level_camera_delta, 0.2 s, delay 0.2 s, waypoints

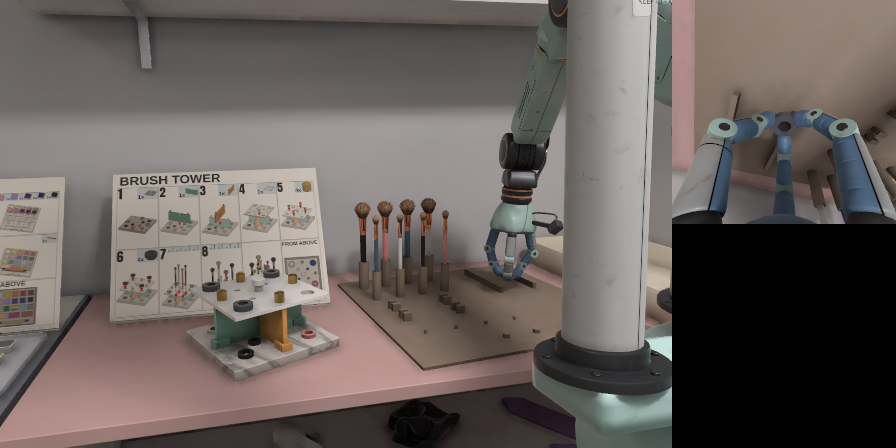R 356 320 1026, -5 100 2, -98 -5 -17, 23, tips 0 -20 146, 18 10 146, -16 9 146. Base. Camera 369, 0 20 98, 100 2 0

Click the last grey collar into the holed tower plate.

R440470440500483499486t500510496i487493494m513493493 B500500500
